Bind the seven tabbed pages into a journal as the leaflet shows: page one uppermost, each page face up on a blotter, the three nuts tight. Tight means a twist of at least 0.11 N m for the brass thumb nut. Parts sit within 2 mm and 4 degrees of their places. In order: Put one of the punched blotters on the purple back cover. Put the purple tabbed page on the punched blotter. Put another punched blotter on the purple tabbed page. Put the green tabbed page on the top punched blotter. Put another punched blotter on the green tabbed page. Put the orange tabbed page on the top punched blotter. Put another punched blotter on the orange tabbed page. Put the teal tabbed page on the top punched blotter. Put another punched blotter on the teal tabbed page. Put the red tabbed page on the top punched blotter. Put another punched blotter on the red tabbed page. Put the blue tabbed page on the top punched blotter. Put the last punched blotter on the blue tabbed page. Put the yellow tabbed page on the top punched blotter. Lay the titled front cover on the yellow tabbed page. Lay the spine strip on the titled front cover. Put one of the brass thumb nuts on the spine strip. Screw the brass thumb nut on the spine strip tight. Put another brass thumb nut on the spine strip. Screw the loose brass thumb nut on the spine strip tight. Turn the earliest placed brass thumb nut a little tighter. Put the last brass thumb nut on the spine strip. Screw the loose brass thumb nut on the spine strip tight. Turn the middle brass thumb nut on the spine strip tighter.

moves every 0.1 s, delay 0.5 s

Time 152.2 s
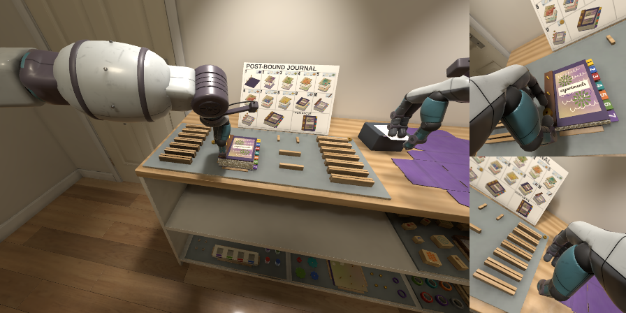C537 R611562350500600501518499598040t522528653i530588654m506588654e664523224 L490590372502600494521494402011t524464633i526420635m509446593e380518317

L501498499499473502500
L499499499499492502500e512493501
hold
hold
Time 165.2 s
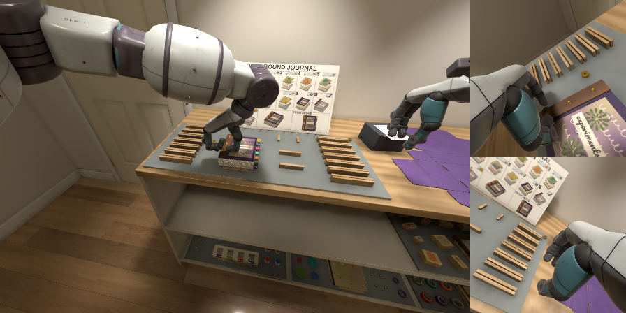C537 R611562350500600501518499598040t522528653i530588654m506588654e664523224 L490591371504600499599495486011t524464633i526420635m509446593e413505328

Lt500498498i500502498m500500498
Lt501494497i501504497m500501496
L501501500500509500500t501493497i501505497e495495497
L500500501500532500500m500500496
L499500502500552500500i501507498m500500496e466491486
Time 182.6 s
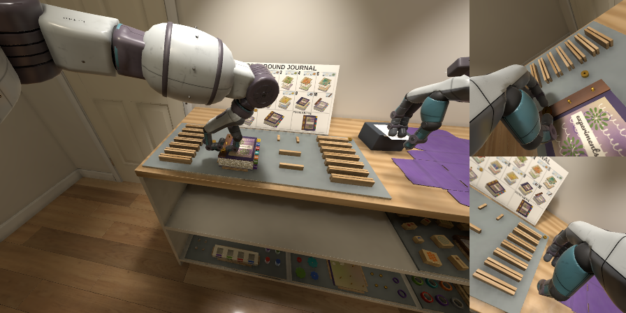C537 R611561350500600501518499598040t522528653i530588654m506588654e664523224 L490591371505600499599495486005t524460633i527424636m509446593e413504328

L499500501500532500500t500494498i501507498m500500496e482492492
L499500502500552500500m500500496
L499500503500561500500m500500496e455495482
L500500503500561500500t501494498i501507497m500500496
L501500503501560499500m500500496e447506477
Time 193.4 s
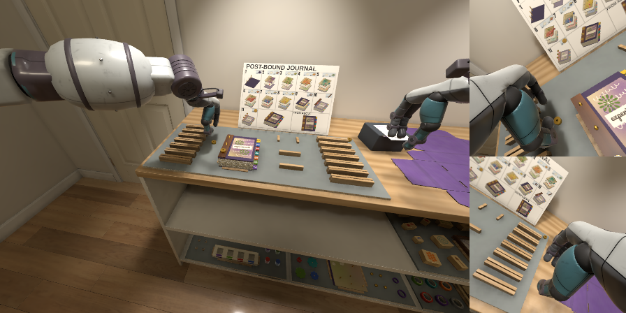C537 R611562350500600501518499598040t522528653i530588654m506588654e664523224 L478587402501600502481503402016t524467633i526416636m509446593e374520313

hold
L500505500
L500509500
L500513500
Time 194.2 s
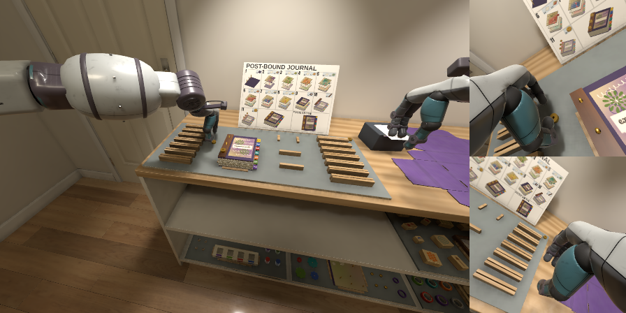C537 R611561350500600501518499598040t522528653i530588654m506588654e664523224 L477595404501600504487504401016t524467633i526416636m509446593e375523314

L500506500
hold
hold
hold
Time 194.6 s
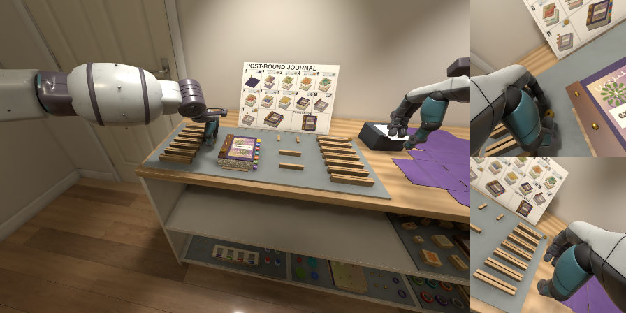C537 R611562350500600501518499598040t522528653i530588654m506588654e664523224 L477601404501600503487504401016t524467633i526416636m509446593e376526315

Lt500499500i500502500
Lt500495500i500505500
hold
Li501505500
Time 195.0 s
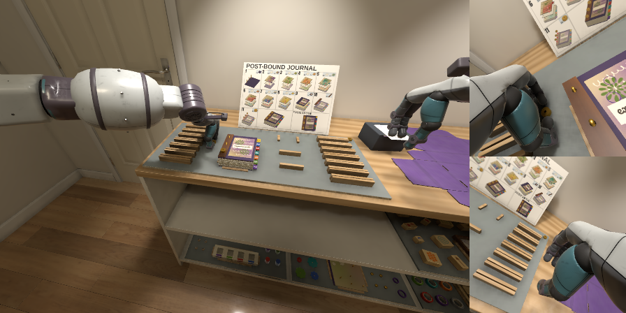C537 R611561350500600501518499598040t522528653i530588654m506588654e664523224 L478604404501600504487504401016t524467633i526416635m509446593e376527316

Li501505500
Li500505500
Lt500498500i500505500
Lt500502500i500501500
Lt500499499i500502499m500500498
Lt501496498i501504498m500501496
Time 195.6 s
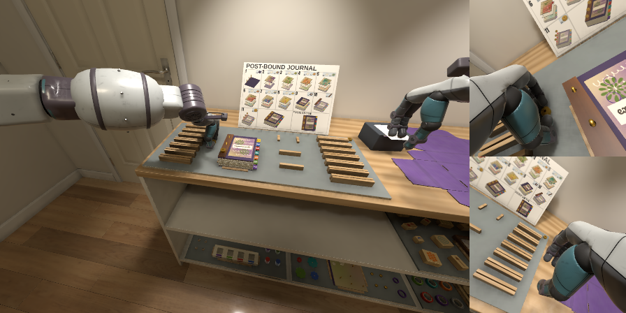C537 R611561350500600501518499598040t522528653i530588654m506588654e664523224 L478604404501600504487504401009t524463633i526421635m509446593e376527315

L500500500t501494497i501505497
L500494499t501495498m500500496e500493499
L501486499t501494498i501506498m500500496
L501473499500499500500t501494499m500500496
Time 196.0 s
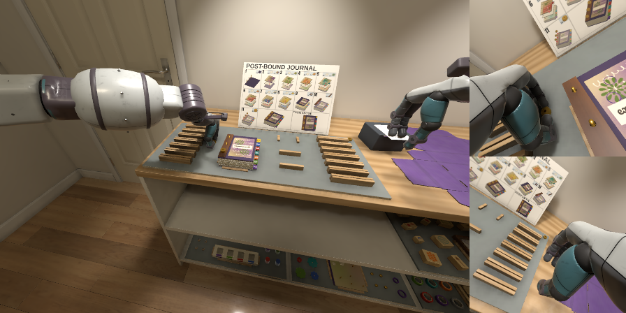C537 R611561350500600501518499598040t522528653i530588654m506588654e664523224 L478604404501600504487504401006t524462633i527426636m509446593e376527315

L502466497500497500500m500500496
L503462496500493500500t501493498i501506498m500500496e504481499
L505466493500488500500e509480502
L508476490500480500500m500500496e516483507
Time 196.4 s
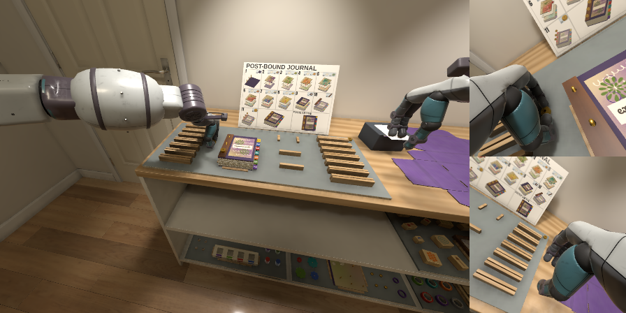C537 R611562350500600501518499598040t522528653i530588654m506588654e664523224 L477603404501600503487504401004t524461632i527427634m509447589e376526315

L509487487499474500500e524486512
L510495486499469501500e529488515
L510499485499467501500i501507497m500498499e536490518
L511501484499466501500e538491518
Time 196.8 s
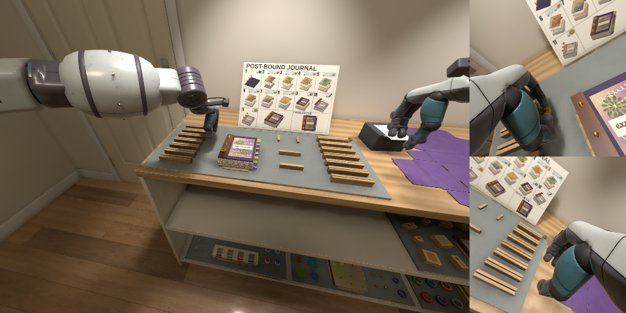C537 R611562350500600501518499598040t522528653i530588654m506588654e664523224 L478591403501600504492504400004t524461633i527427635m509446584e376521314

L510500485500466501500e540494518
L510501484499466502500e542498518
L510501485499466502500e543495516
L511501485499466502500e545485512
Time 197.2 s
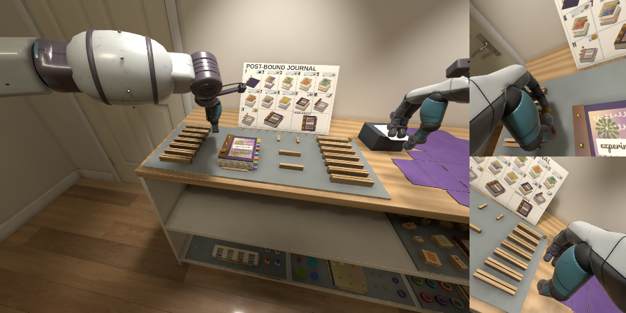C537 R611562350500600501518499598040t522528653i530588654m506588654e664523224 L481583398501600504526503404004t524461633i527427635m509446580e384515318

L511500485499466501500e546473507
L510502485499468501500e544470503
L509503486499472501500e538480503
L507506489499478501500e526495504
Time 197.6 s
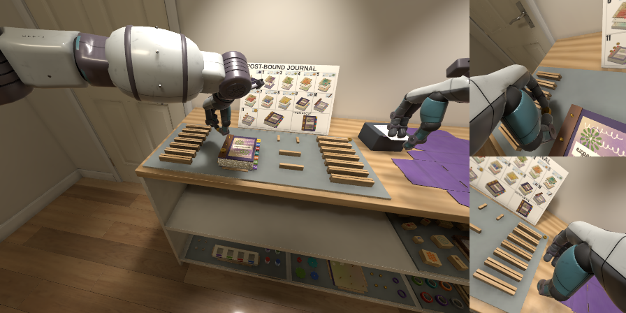C537 R611562350500600501518499598040t522528653i530588654m506588654e664523224 L485583391499600503568503427005t524461633i527427635m509444579e399513325

L505507493499485501500e520497503
L503507496499491500500e515492500
L502505497e510492499
L501503498
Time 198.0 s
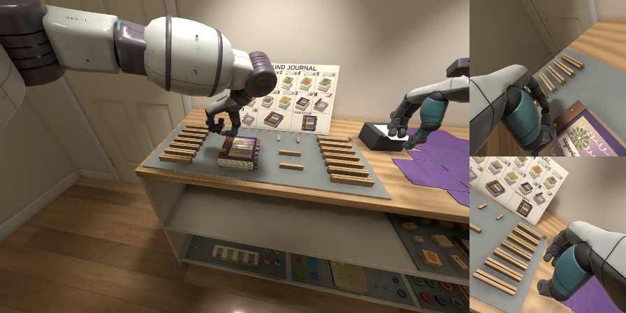C537 R611562350500600501518499598040t522528653i530588654m506588654e664523224 L489584385497600502594503467005t524461633i527427635m509444579e416504328

hold
hold
hold
L500502505
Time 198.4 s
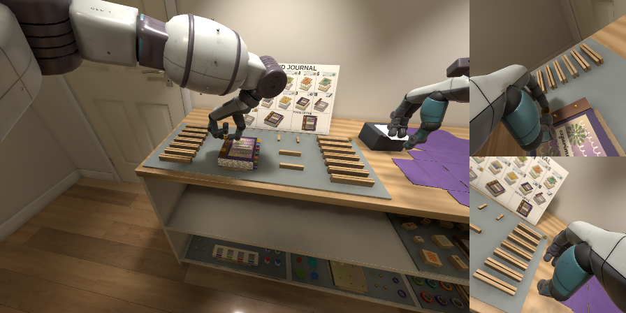C537 R611562350500600501518499598040t522528653i530588654m506588654e664523224 L492586381496600500599504490005t524461633i527427635m509444579e424500329

L499503509
L499505507
L500505503
L501504500
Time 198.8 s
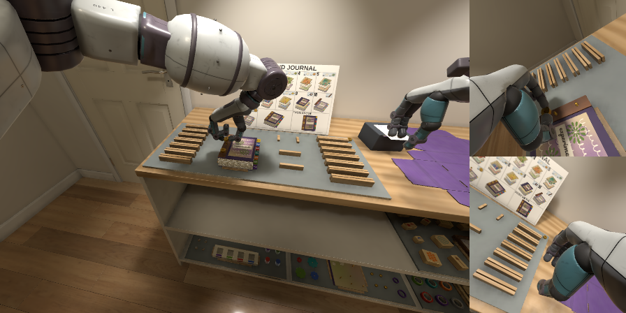C537 R611562350500600501518499598040t522528653i530588654m506588654e664523224 L492587381496600500600504491005t524461633i527427635m509444579e425500329

L500503500
L500502500
L500502500
L500502500
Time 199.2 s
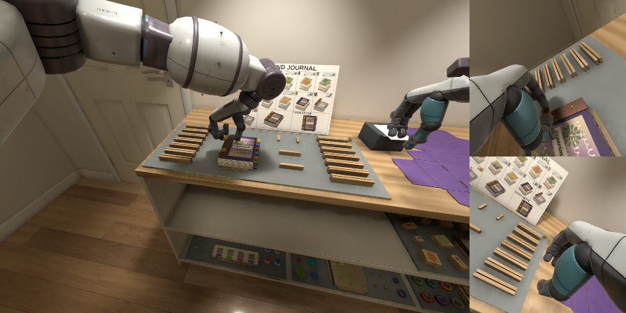C537 R611562350500600501518499598040t522528653i530588654m506588654e664523224 L491588383496600500600504491005t524461633i527427635m509444579e426501329

L500503500
L500503500
hold
L500501500
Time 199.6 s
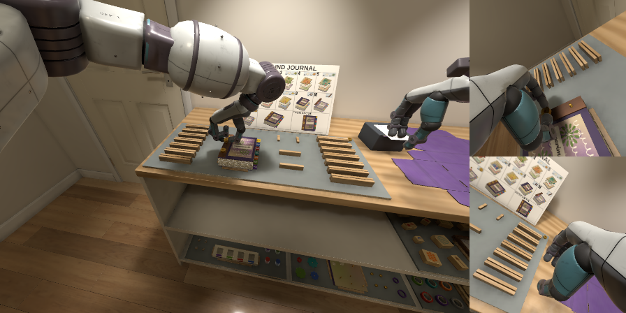C537 R611562350500600501518499598040t522528653i530588654m506588654e664523224 L491590383496600500600504491005t524461633i527427635m509444579e426502330

hold
hold
hold
L500501500
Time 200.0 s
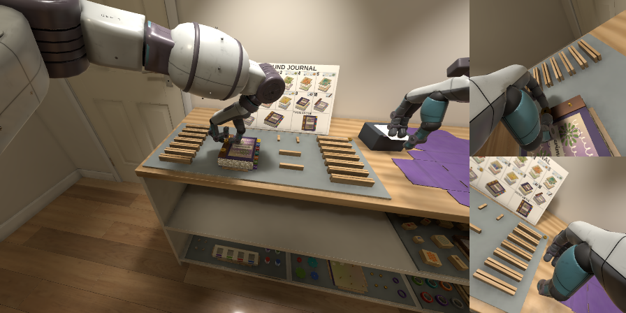C537 R611562350500600501518499598040t522528653i530588654m506588654e664523224 L492591383496600500600504491005t524461633i527427635m509444579e426503330

L500502500500504500500
L499501501500525499500e484491494
L499500502499547498500
L499499501499559498500e450487483
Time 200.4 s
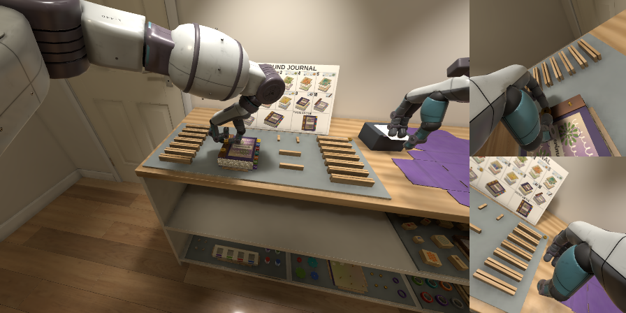C537 R611562350500600501518499598040t522528653i530588654m506588654e664523224 L492591383496600500600504491005t524461633i527427635m509444579e426503330

L499500502499561497500
L500500502498560497500e439502479
L500499502498559498500e440508478
L501499502498554498500
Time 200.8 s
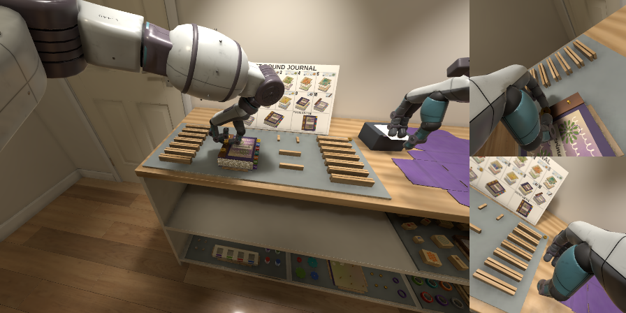C537 R611562350500600501518499598040t522528653i530588654m506588654e664523224 L491591383497600500597503477005t523461633i527427635m509444579e423501329

L501499502498548498500e456513482
L501500502498544498500
L501499501499539498500
L500499501499535498500e480514492
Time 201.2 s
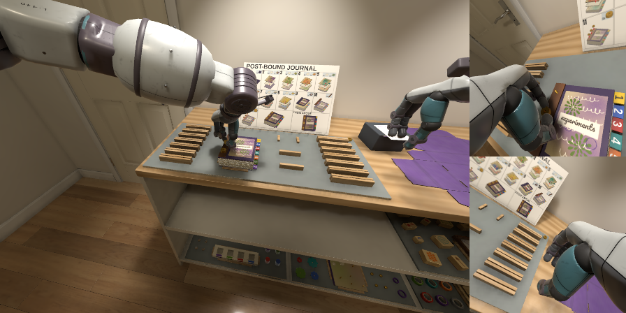C537 R611562350500600501518499598040t522528653i530588654m506588654e664523224 L492591384499600498546499411005t524461633i527427635m509444579e402499322

L500499501499533499500
L501499501499533499500
L501500501499533499500e488529501
L500500501499533499500e490543505
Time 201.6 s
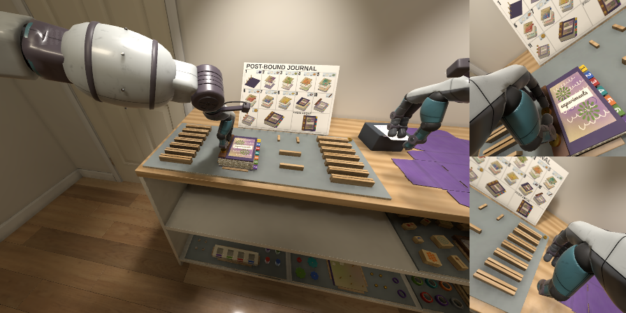C537 R611562350500600501518499598040t522528653i530588654m506588654e664523224 L492591385497600496475496403005t524461633i527427635m509444579e384504315

Re500500500 L499500500499532499500e493552507
L499500500499534499500
L500500500498537499500
L501500499498538500500
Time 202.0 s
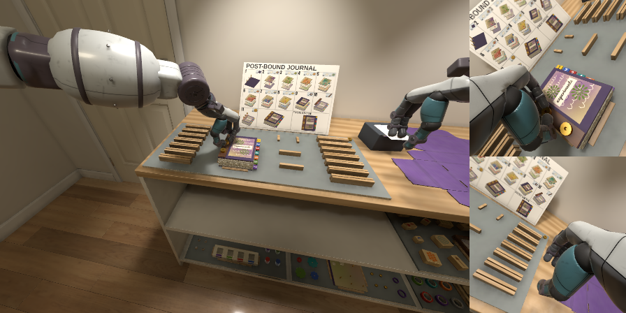C537 R611562350500600501518499598040t522528653i530588654m506588654e664523224 L492591385495600498432495427005t524461633i527427635m509444579e378509313

L500500499499530500500
L500500500499515500500
hold
hold
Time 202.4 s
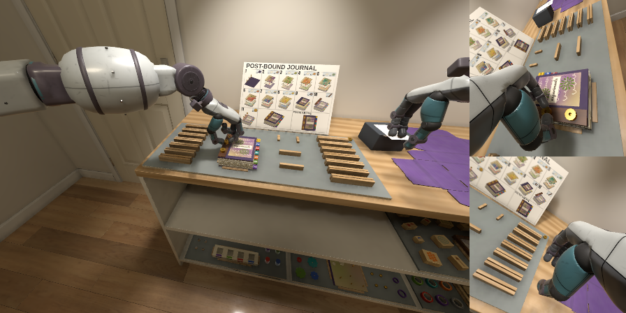C537 R611561350500600501518499598040t522528653i530588654m506588654e664523224 L492591385495600500406496468005t524461633i527427635m509444579e376526315

hold
L499499500t501497499i501504498
L499498500499497500500t500499500i500501500
L499497500499484500500t500501500i500499500
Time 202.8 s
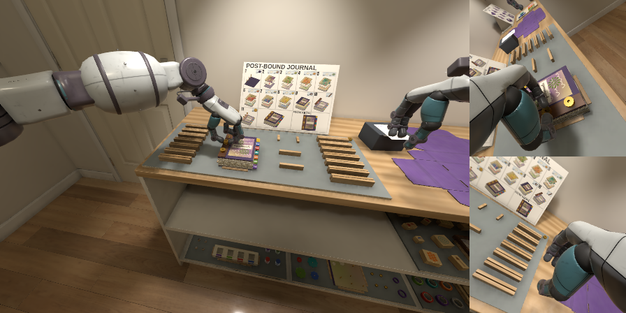C537 R611562350500600501518499598040t522528653i530588654m506588654e664523224 L493591385496600502400496508004t524460633i527427636m509444579e381533319

L498496500499470500500e484483488
L498496500500463499500t500501499i500499499e484478487
L499497500500462499500t500502500i500499499e485479487
L499500499500463499500t500504500i499496499
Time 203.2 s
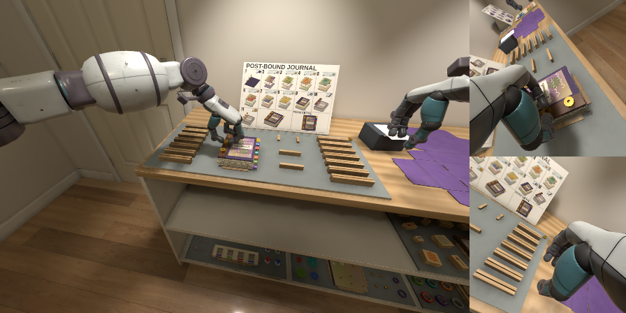C537 R611561350500600501518499598040t522528653i530588654m506588654e664523224 L493590385496600502400496508005t525460633i527426636m509444579e381533320

L499500500500464499500i499496500
L499500499500464500500t500501500i499496500m500501505
L500500499500463500500i500498500m500502509
L500499499501462500500m500502509
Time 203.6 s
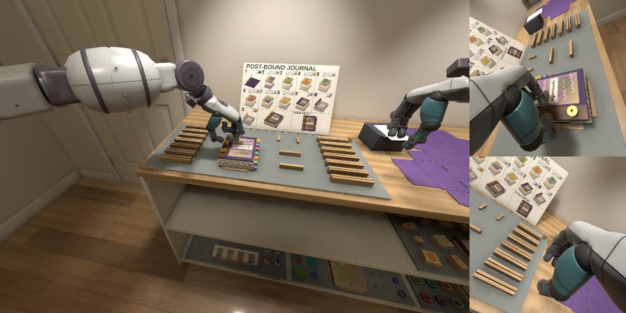C537 R611562350500600501518499598040t522528653i530588654m506588654e664523224 L492590385495600499406495467007t524461633i527424636m509444579e377528316

L500500499501460500500m500500507
L500500499501457501500m500499505e522487512
L500500499500454501500t500500501
L500500499500450501500e539488520
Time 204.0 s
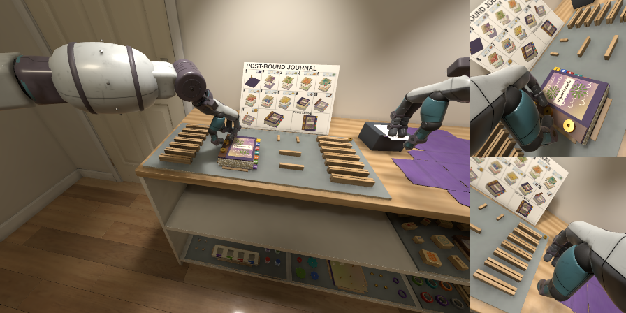C537 R611561350500600501518499598040t522528653i530588654m506588654e664523224 L492589385497600496435495424011t524464633i526420635m509445582e374521313

L500502498500445501500m500500501e547491523
L501502499500441501500e554491524
L501503499500439502500
L501503498499438502500e561489520
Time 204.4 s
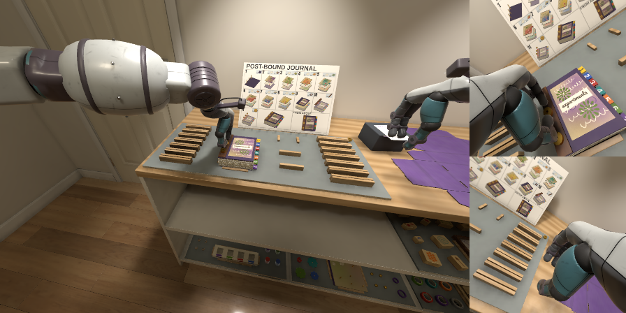C537 R611562350500600501518499598040t522528653i530588654m506588654e664523224 L491590384500600495488495401011t524464633i526420635m509446591e379518316

L502504497498438502500e563474513
L502500498499449503500e552474507
L501499499500472503500
hold
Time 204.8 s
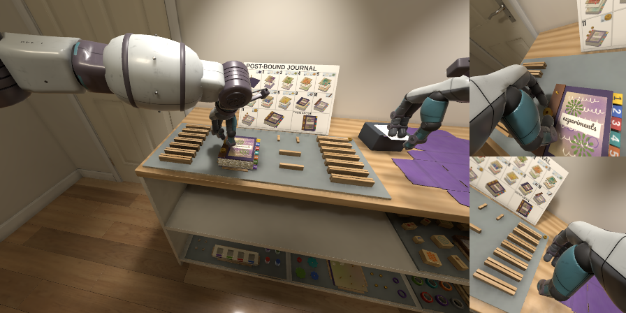C537 R611562350500600501518499598040t522528653i530588654m506588654e664523224 L491590384505600496562494422011t524464634i526420635m509446593e395514324

hold
hold
hold
hold
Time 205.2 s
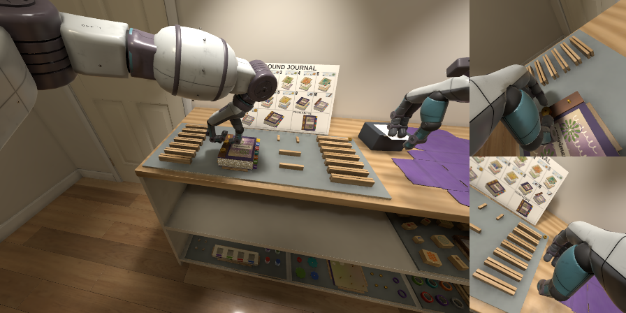C537 R611562350500600501518499598040t522528653i530588654m506588654e663523224 L491591383505600500599495488011t524464634i526420635m509446593e417507330

L501500500
hold
hold
hold
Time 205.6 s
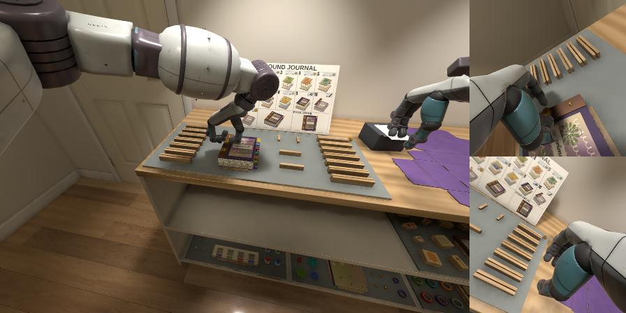C537 R611561350500600501518499598040t522528653i530588654m506588654e664523224 L492591383504600500599496490011t524464634i526420635m509446593e419507330

Lt500499500i500501500
Lt500496500i501505500
hold
Li501505500
Lt500502499i500505500
Li500502500
Lt500499499i500502499
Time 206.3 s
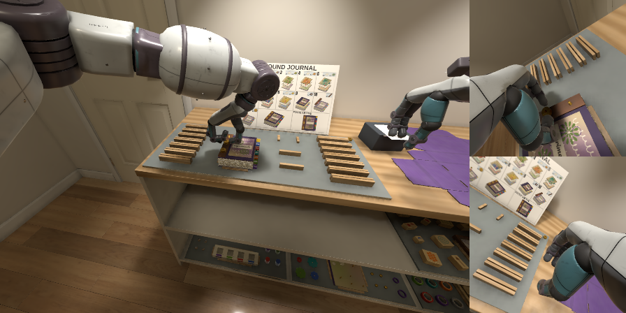C537 R611561350500600501518499598040t522528653i530588654m506588654e664523224 L492591383504600500599496491011t524464634i526420635m509446593e420507330

Lt500495498i500503497m500500496
L500500500500502500500t501493498i501505497
L500500501500522500500m500500496e487493495
L499500502500546500500t500494498i501506498m500500496
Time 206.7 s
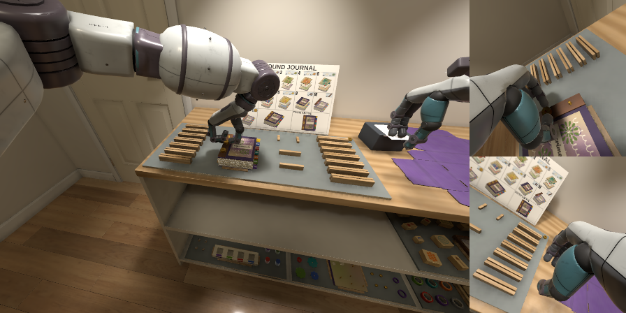C537 R611561350500600501518499598040t522528653i530588654m506588654e664523224 L492591383504600500599496490006t524462634i527425636m509446593e420507330

L499500502500559500500m500500496e457491485
L499500502500561500500m500500496e451495482
L500500502500560499500t501494498i501507497m500500496e446499479
L500500502500559499500m500500496
